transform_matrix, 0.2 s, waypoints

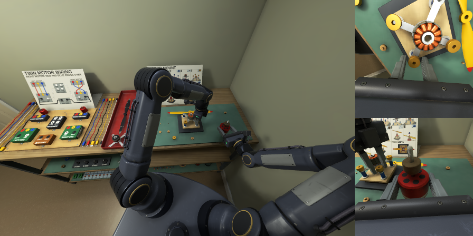R 504 -100 132, 78 57 -26, 59 -81 0, 57. L 523 61 101, 0 0 -100, 100 -9 0, 31. Base. Head 20 52. Camera 45 25 716, 58 21 -79, 35 -94 0
right matrix: 0.211 0.588 0.781 0.504 0.152 -0.809 0.568 -0.100 0.966 -0.001 -0.260 0.132; gripper: 0.057
left matrix: 0.089 0.996 0.000 0.523 0.996 -0.089 0.003 0.061 0.003 0.000 -1.000 0.101; gripper: 0.031
base: 0.000 0.000 0.000
head: 0.352 0.901

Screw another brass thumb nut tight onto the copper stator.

right matrix: 0.210 0.588 0.781 0.504 0.152 -0.809 0.568 -0.100 0.966 -0.001 -0.259 0.133; gripper: 0.047
left matrix: -0.356 0.934 0.000 0.523 0.934 0.356 0.000 0.061 0.000 0.000 -1.000 0.101
head: 0.350 0.901
